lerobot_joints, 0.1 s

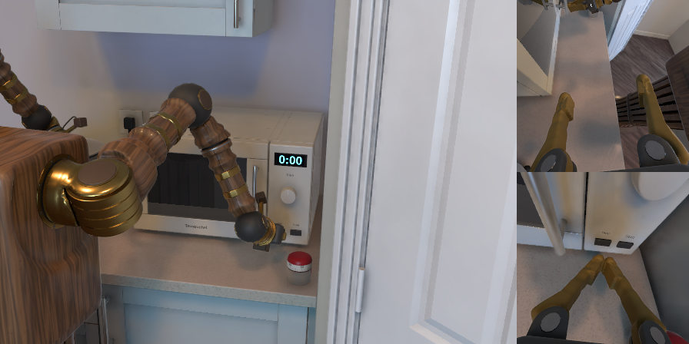R joints 112 1 -26 108 -21 60 -152, 563 -399 57, 86 -6 -51, -7 -100 0, 0. L joints 138 3 7 102 -126 58 -104, 445 52 205, -14 -77 -63, -89 -17 41, 100. Torso joints 483. Camera -713 -707 682, 91 25 -32, 28 -96 2
{"right_j1.pos": 111.8, "right_j2.pos": 1.1, "right_j3.pos": -26.4, "right_j4.pos": 107.8, "right_j5.pos": -20.5, "right_j6.pos": 60.3, "right_j7.pos": -151.7, "right_grip.pos": 0, "left_j1.pos": 138.4, "left_j2.pos": 3.1, "left_j3.pos": 7.4, "left_j4.pos": 102.3, "left_j5.pos": -125.9, "left_j6.pos": 58.0, "left_j7.pos": -103.7, "left_grip.pos": 100, "t1.pos": 483.4}

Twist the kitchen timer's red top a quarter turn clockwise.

{"right_j1.pos": 113.6, "right_j2.pos": -5.4, "right_j3.pos": -25.0, "right_j4.pos": 118.6, "right_j5.pos": -2.6, "right_j6.pos": 63.2, "right_j7.pos": -152.6, "right_grip.pos": 18, "left_j1.pos": 138.4, "left_j2.pos": 3.0, "left_j3.pos": 7.5, "left_j4.pos": 102.3, "left_j5.pos": -125.8, "left_j6.pos": 57.9, "left_j7.pos": -103.8, "left_grip.pos": 100, "t1.pos": 483.3}
